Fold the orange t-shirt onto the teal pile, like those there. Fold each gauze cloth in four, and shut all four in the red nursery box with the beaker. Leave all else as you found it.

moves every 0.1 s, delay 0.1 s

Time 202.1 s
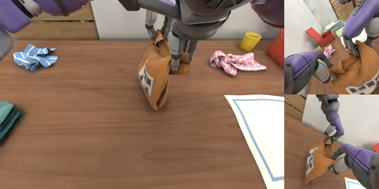C549 R518547315501600503523496597003t514543624i521562625m504559625r488556622e588505286 L512547346507600501402507482004t514467624i521447626m504449626r488453622e433522297 E500549

R492485503500495500500 L485485501500494499500
R492485503500494500500 L485485501501494499500
R492486504500494500500 L485485501501494498500
R492486504501494500500 L484486501501493498500
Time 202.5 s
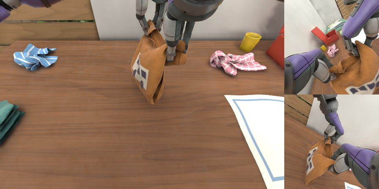C549 R515542316500600503516497599003t515543624i521562625m504559625r488556622e586502286 L507542346508600502404509475004t514467624i521447626m504449626r488453622e428519295 E500549

R492486504501493500500 L484486501500492498500
R492486504501493500500 L484487501500492498500e485491493
R492486505501493500500 L484487500501492499500
R491487505501492500500 L482487500501491499500
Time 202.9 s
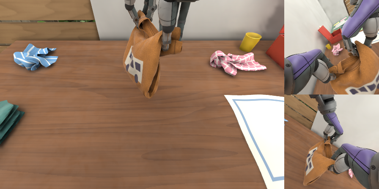C549 R511535318500600505506495600003t515543624i521562625m504559625r488556622e585500286 L499535347511599504408512463004t513467624i521447626m504449627r488453622e421517292 E500549

R492488505500492500500 L482487501501491498500
R492487505501492500500e499494498 L482487501501491498500
R492487506501491501500 L482488501501490498500
R492488506501491501500 L482488500501490499500
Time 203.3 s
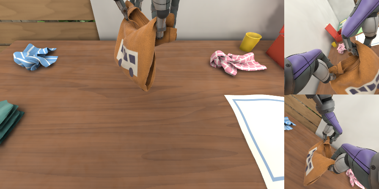C549 R508530320500600505495495600003t515543624i521562625m504559625r488556622e584499286 L493531347513599507413515453004t513467624i521447626m504449627r488453622e415515288 E500549

R492489506501491500500 L482489501500490499500
R494492504501493500500 L485491501500492499500
R496494503501495500500 L490494500501494499500
R498497502 L495497500
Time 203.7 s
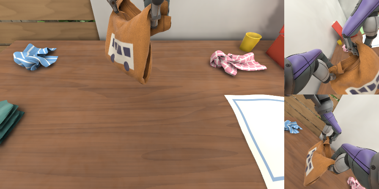C549 R505526322499600507482493598003t515543624i521562625m504559625r488556622e583498286 L485526347514599510421517441004t513467624i521447626m504448627r488453622e409513285 E500549

R499499501500499500500 L498499500500499500500
R500500500
hold
hold
hold
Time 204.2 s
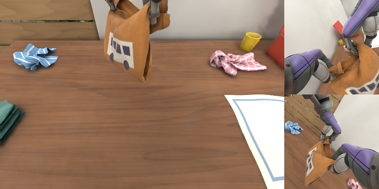C549 R504525323499600507481493598003t515543624i521562625m504559625r488556622e583498286 L484525347514599511422517440004t513467624i521447626m504448627r488453622e408513284 E500549

hold
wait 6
B499502501
B496506504
B493511507
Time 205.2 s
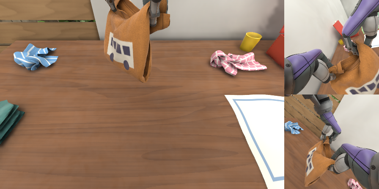C549 R504525323498600507481493598003t515543624i521562625m504559625r488556622e583498286 L484525347513599510422517440004t513467624i521447626m504448627r488453622e408513284 E500549

B491516509
B489519511
B487523513
B485526515
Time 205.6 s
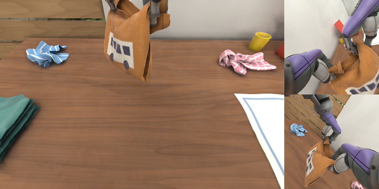C549 R504525323498600507481493598003t515543624i521562625m504559625r488556622e585498286 L484525347514599510422517440004t513467624i521448626m504448627r488453622e410513285 E500549

B483530517
B481532519
B479535521
B478536522
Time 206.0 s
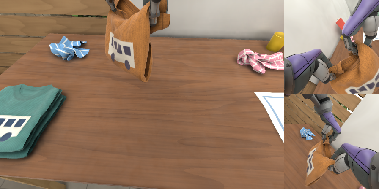C549 R504525323498600507481493598003t516543624i521562625m504559625r488556622e585498286 L484525347513599510422517440004t512467624i521448626m504448627r488453622e411512285 E500549

B478537522
B477539523
B477539523
B476540523
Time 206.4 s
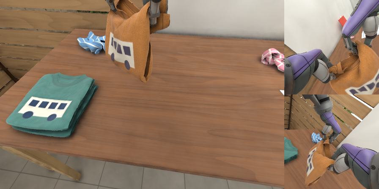C549 R504525323498600507481493598003t516543624i521562625m504559625r488556622e586498286 L484525347514599510422517440004t512467624i521448626m504448627r488453622e411513286 E500549

B477539523
B477538523
B478537522
B479535520
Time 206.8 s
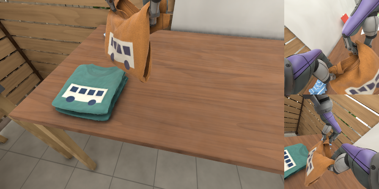C549 R505525323499600507481493598002t516543624i521562625m504559625r488556622e586498286 L485525347514598511422517440004t512467624i521448626m504448627r488453622e411513286 E500549

B480533520
B482530518
B484527516
B487523513
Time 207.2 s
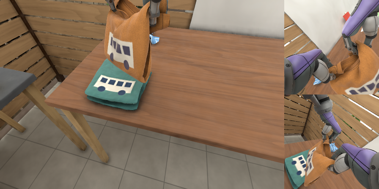C549 R505525323499600507481493598002t516543624i521562625m504559625r488556622e583498286 L485525347514598511422517440004t512467624i521448626m504448627r488453622e408513284 E500549

B489519512
B491516510
B493512507
B495508504
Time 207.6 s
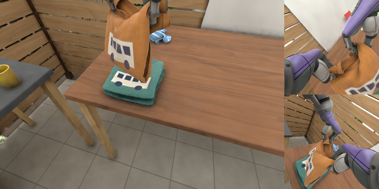C549 R505525323499600507481493598002t516543624i521562625m504559625r488556622e584498286 L485525347514598511422517440004t512467624i521448626m504448627r488453622e409513284 E500549

hold
hold
hold
hold
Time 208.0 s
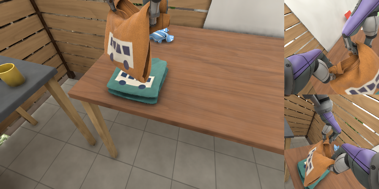C549 R505525323499600507481493598002t516543624i521562625m504559625r488556622e583498286 L485525347514599511422517440004t512467624i521448626m504448627r488453622e408513284 E500549

hold
hold
hold
hold
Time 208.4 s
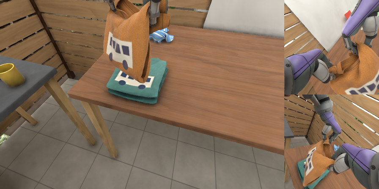C549 R505525323499600507481493598002t516543624i521562625m504559625r488556622e583498286 L485525347514599511422517440004t512467624i521448626m504448627r488453622e408513284 E500549

hold
hold
hold
hold
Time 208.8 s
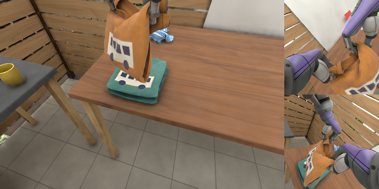C549 R505525323499600507481493598002t516543624i521562625m504559625r488556622e583498286 L485525347514599511422517440004t512467624i521448626m504448627r488453622e408513284 E500549

hold
hold
R501500500500499500500 L499500498500498500500
R501501500500497500500 L498501496500496500500
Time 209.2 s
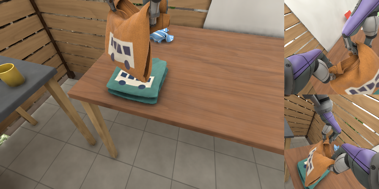C549 R505525323499600507481493598002t516543624i521562625m504559625r488556622e583498286 L485525347514599511422517440004t512467624i521448626m504448627r488453622e408513284 E500549

R501501499500494500500 L496501494500493500500
R502501499500492500500 L495501493501491500500
R502501500499492500500 L494501492501490499500
R502502500499492500500 L494501492500490499500
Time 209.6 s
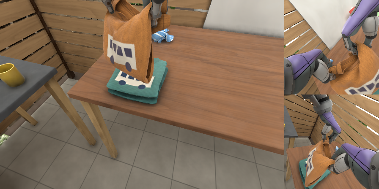C549 R505526322498600507472493596002t516543624i521562625m504559625r488556622e585499285 L483526345513598513429518432004t512467624i521448626m504448627r488453622e405512282 E500549

R502502500499492500500 L494502492500490500500
R502502500500492500500 L495502491500490500500
R502501500500492500500 L495501491500490500500
R501501500499492500500 L494501491500490500500
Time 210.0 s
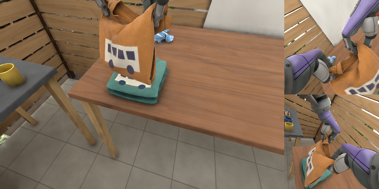C549 R506526322498600506461494592002t516543624i521562625m504559625r488556622e588502285 L480526341511598515440519422004t511467624i521448626m504448627r488453622e402511278 E500549

R501502501499492500500 L495502491500490500500
R501502501500492500500 L495502491500490500500
R501502501500493500500 L495502491501490500500
R501502501499493499500 L495502491501490500500
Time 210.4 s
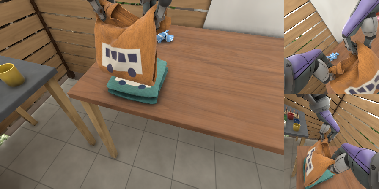C549 R506527323497600505451494587002t516543624i521562625m504559625r488556622e590505284 L478527338509598517452519414004t511467624i521448626m504448627r488453622e399510276 E500549

R500502501499492499500 L496502491500489500500e497493495
R500501501500492500500 L496501491500490500500
R501501501500492500500 L497501491500490500500
R500502501499492500500 L496502491500490500500
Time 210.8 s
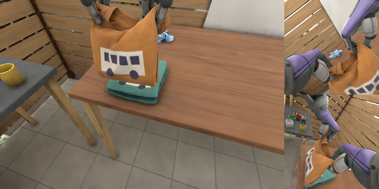C549 R506528323497600504442495581002t517543624i520562625m504559625r488556622e591506285 L476528334507598519465520408004t511467624i521448626m504448627r488453622e398508274 E500549

R500502502499492500500 L497503490500490500500
R500502502500493500500 L497502490500490500500
R500502502500494500500 L498501492500492500500
R500501501500496500500 L499501495500494500500
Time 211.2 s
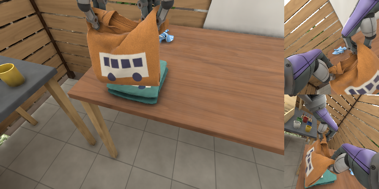C549 R506529323497600503434496575002t517543624i520562625m504559625r488556622e591509285 L475529330505598520477520405004t511467624i521448626m504448627r488453622e398507273 E500549

L499501497
R500500500
hold
hold
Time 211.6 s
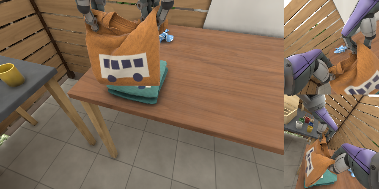C549 R506529324497600503431496572002t517544624i520562625m504559625r488556622e592509285 L475529329504598520482521404003t511467624i521448626m504448627r488453622e398507273 E500549

hold
hold
hold
hold
hold
